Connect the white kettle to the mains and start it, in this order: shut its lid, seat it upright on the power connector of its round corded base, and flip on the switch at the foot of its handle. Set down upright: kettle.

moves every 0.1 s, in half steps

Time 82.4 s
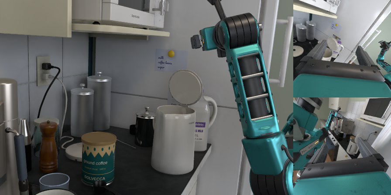C511 R658498530420507440442464573094e736559552 L542496452501507600597476501094e565562386

L500500500500500500460
L502502512494498497460
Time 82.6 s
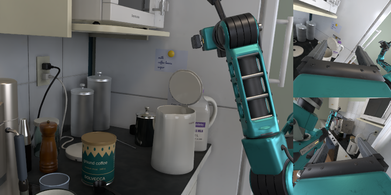C511 R658498530420507440442464573094e736559552 L542497453501508600597476501087e565562386

L504506533487492492460
L506512561475486487464
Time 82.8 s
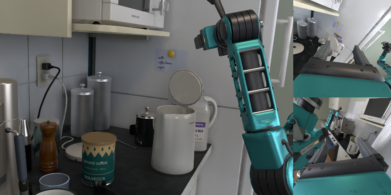C511 R658498530420507440442464573094e736559552 L543497457497514599596472507069e565559385

L511518588464480481500
L513522604460472479500e453414518
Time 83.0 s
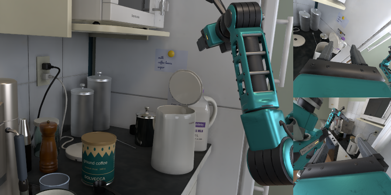C511 R658498530420507440442464573094e736559552 L544500468490530595592467520051e562551384

L514524611458468478500e434406546
L511524604462466479500e419412580
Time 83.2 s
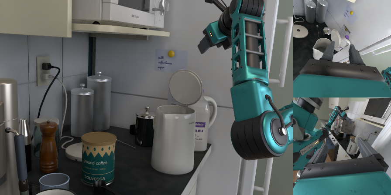C511 R658498530420507440442464573094e736559552 L546502481482546587586464537047e555541389

L508524592468464484500
L507524586470462486500
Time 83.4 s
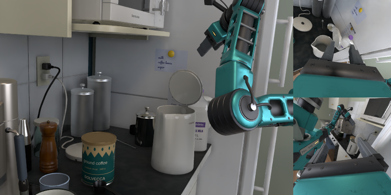C511 R658498530420507440442464573094e736559552 L546505488475555580580465549047e546533402

L505526587470458486500e435454675
L503528589471456490500e462454671
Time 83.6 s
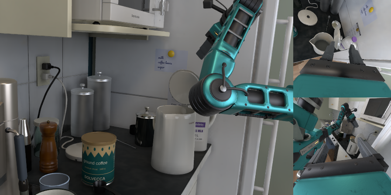C511 R658498530420507440442464573094e736559552 L547508500465567565566469568047e538528421

L502526575476460497500e488454627
L500526559480464499500e502450575
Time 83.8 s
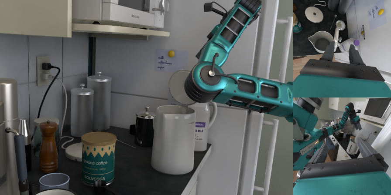C511 R658498530420507440442464573094e736559552 L547512508457573553555475580047e536523436

L498524548484466500500e512440546
L495530554483460504500e518434549
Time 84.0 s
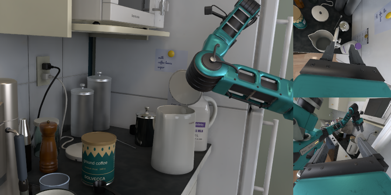C511 R658498530420507440442464573094e736559552 L547514514450576541543480588047e537517442

L490542561481454508500e527428560
L486552559480450512500e533432569
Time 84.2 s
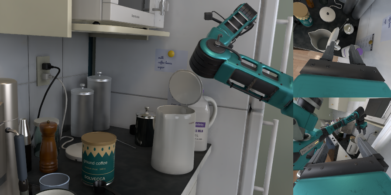C511 R658498530420507440442464573094e736559552 L546518519443577529531487594047e540509449

L481558552482448516500e538444578
L481550540486456514500e537460569
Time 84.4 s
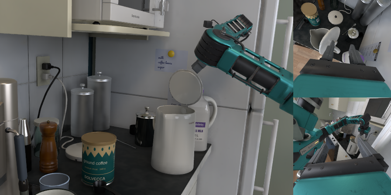C511 R658498530420507440442464573094e736559552 L543526526433573507507497600047e545502457

L484536528491468511500e528476550
L492522515495482507500e516490530
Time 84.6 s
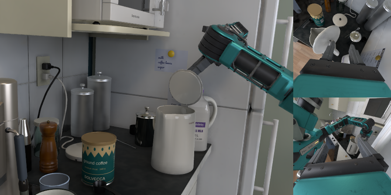C511 R658498530420507440442464573094e736559552 L542529529430571497496500600047e548499463

Le505498511
hold
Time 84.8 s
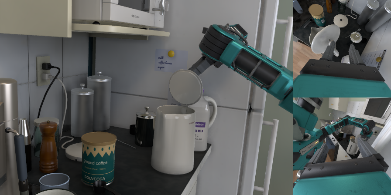C511 R658498530420507440442464573094e736559552 L542530529429570496495500600047e549499465

hold
L498502498
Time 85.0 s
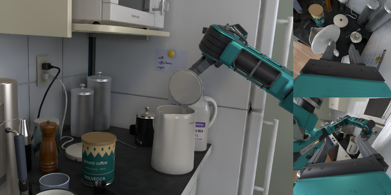C511 R658498530420507440442464573094e736559552 L542530529429570497495500600047e549499465

L492504487e496496481
L481504473e494490465
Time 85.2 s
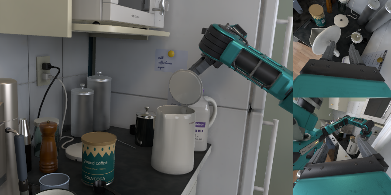C511 R658498530420507440442464573094e736559552 L540530527429570497495500600047e548498463

L471504462e492486451
L463506455e492486440
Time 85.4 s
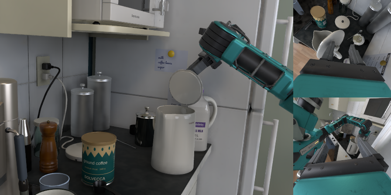C511 R658498530420507440442464573094e736559552 L537531522429570497495500600047e548497458

L460506452e490496440
L459504456e485510446
